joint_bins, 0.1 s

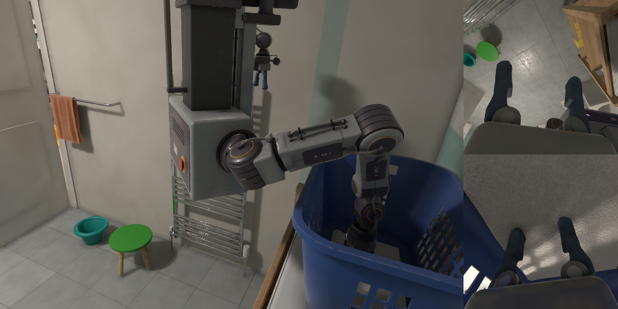R joints 123 29 14 108 28 -13 111, 362 -290 936, 0 0 -100, 71 -71 0, 45. L joints 162 8 -40 72 -76 -84 35, 353 369 1324, 0 0 -100, 0 -100 0, 72. Torso joints 578. Base. Camera -225 -748 1517, 35 85 -39, 93 -36 4

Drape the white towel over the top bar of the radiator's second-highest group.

128 128 128 128 128 128 128 158 128 128 128 128 128 128 128 255 128 128 128 128
